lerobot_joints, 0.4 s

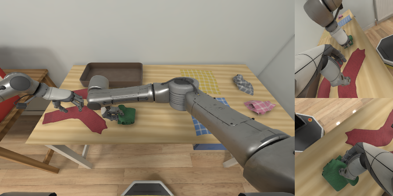R joints 72 0 -79 81 68 -89 -10, 502 154 868, 16 -63 -76, -19 73 -65, 13, tips 16 37 134, 25 67 135, 7 65 136, -12 61 132. L joints 16 79 -23 117 102 -60 -46, 496 388 934, 0 1 -100, -29 96 1, 52, tips 13 -17 134, 25 -85 136, 7 -85 135, -12 -85 131. Torso joints 774. Base. Head 0 50. Camera 132 4 1468, 64 0 -77, 0 -100 0
{"right_j1.pos": 71.6, "right_j2.pos": -0.1, "right_j3.pos": -79.2, "right_j4.pos": 80.9, "right_j5.pos": 67.5, "right_j6.pos": -89.1, "right_j7.pos": -10.0, "right_grip.pos": 13, "right_thumb_x.pos": 16.3, "right_thumb_y.pos": 36.6, "right_thumb_z.pos": 133.5, "right_index_x.pos": 24.8, "right_index_y.pos": 66.6, "right_index_z.pos": 135.0, "right_middle_x.pos": 6.6, "right_middle_y.pos": 65.5, "right_middle_z.pos": 135.7, "right_ring_x.pos": -11.6, "right_ring_y.pos": 61.4, "right_ring_z.pos": 131.7, "left_j1.pos": 15.8, "left_j2.pos": 78.5, "left_j3.pos": -23.0, "left_j4.pos": 116.5, "left_j5.pos": 102.2, "left_j6.pos": -60.1, "left_j7.pos": -45.5, "left_grip.pos": 50, "left_thumb_x.pos": 13.0, "left_thumb_y.pos": -16.8, "left_thumb_z.pos": 133.8, "left_index_x.pos": 25.2, "left_index_y.pos": -84.8, "left_index_z.pos": 135.7, "left_middle_x.pos": 6.7, "left_middle_y.pos": -84.7, "left_middle_z.pos": 135.5, "left_ring_x.pos": -11.7, "left_ring_y.pos": -85.1, "left_ring_z.pos": 131.0, "t1.pos": 774.0, "forward.pos": 0.0, "left.pos": 0.0, "turn_left.pos": 0.0, "pan.pos": 0.1, "tilt.pos": 50.1}

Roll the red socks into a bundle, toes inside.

{"right_j1.pos": 70.0, "right_j2.pos": 7.1, "right_j3.pos": -71.4, "right_j4.pos": 91.2, "right_j5.pos": 68.9, "right_j6.pos": -86.5, "right_j7.pos": -7.6, "right_grip.pos": 49, "right_thumb_x.pos": 12.9, "right_thumb_y.pos": 16.6, "right_thumb_z.pos": 134.3, "right_index_x.pos": 24.8, "right_index_y.pos": 84.7, "right_index_z.pos": 135.8, "right_middle_x.pos": 6.6, "right_middle_y.pos": 84.6, "right_middle_z.pos": 135.7, "right_ring_x.pos": -11.6, "right_ring_y.pos": 80.7, "right_ring_z.pos": 131.7, "left_j1.pos": 15.8, "left_j2.pos": 78.5, "left_j3.pos": -23.1, "left_j4.pos": 116.6, "left_j5.pos": 102.2, "left_j6.pos": -60.1, "left_j7.pos": -45.4, "left_grip.pos": 50, "left_thumb_x.pos": 12.9, "left_thumb_y.pos": -16.1, "left_thumb_z.pos": 133.9, "left_index_x.pos": 25.3, "left_index_y.pos": -84.0, "left_index_z.pos": 135.2, "left_middle_x.pos": 6.1, "left_middle_y.pos": -84.2, "left_middle_z.pos": 135.0, "left_ring_x.pos": -11.7, "left_ring_y.pos": -84.7, "left_ring_z.pos": 131.7, "t1.pos": 774.0, "forward.pos": -0.1, "left.pos": 0.0, "turn_left.pos": 0.0, "pan.pos": 0.1, "tilt.pos": 50.1}
